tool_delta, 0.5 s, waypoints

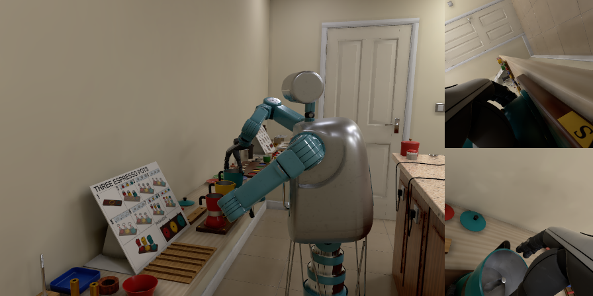R 53 357 1656, 0 100 0, -59 0 81, 95, tips 15 -9 124, 24 100 126, 7 102 126. L 60 505 1651, -76 34 55, -59 0 -81, 86, tips 15 4 125, 24 -98 125, 6 -96 126. Base. Camera 551, 0 16 99, 100 0 0

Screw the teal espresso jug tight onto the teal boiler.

R499500494501500382501t500497499i500505499m500504500 L500500501500500500485t503458498i498524501m500520499 B500500500
